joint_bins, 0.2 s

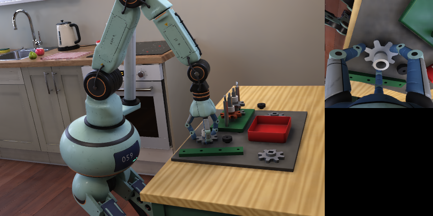R joints -17 15 127 -7 27 10, 334 112 26, 0 0 -100, 97 23 0, 60, tips 0 -42 147, 31 18 146, -31 18 146. Torso joints 161. Base. Camera 1054 -973 587, -61 73 -31, 79 60 -12

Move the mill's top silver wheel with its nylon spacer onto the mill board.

128 128 128 128 128 129 116 128 122 128 133 131 128 123 131 128 128 128 128 128
